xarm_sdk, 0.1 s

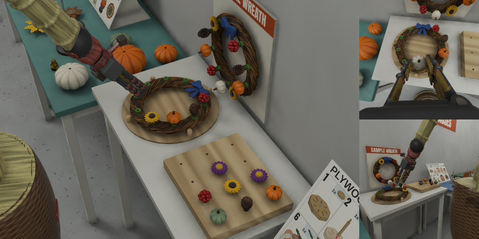R 472 315 121, 52 22 -82, 41 -91 1, 41. Base. Camera 399 -929 1151, 12 71 -69, 98 -19 -3
arm.set_servo_cartesian([472.3, 314.6, 121.2, 179.5, -34.5, 24.3])
arm.set_gripper_position(263)
base.move(0.0, 0.0, 0.0)

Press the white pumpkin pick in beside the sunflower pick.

arm.set_servo_cartesian([464.1, 321.1, 102.5, 179.9, -34.4, 24.3])
arm.set_gripper_position(206)
